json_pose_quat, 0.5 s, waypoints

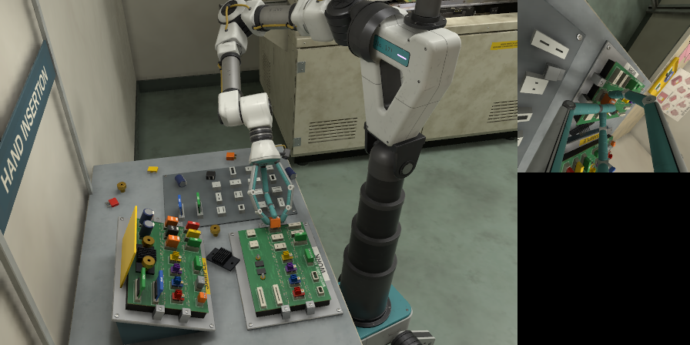R 331 -31 52, 19 68 -71, 16 69 71, 25, tips 0 19 186, 18 7 200, -16 7 199. Base. Camera 758 748 892, -35 -71 -61, -89 45 -1
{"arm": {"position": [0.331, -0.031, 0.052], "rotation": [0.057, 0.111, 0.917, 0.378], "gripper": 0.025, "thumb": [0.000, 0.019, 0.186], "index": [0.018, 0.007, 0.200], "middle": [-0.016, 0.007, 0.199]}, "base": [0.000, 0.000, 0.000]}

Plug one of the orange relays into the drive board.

{"arm": {"position": [0.331, -0.031, 0.059], "rotation": [0.057, 0.111, 0.918, 0.377], "gripper": 0.010, "index": [0.006, 0.006, 0.197], "middle": [-0.006, 0.006, 0.196]}}
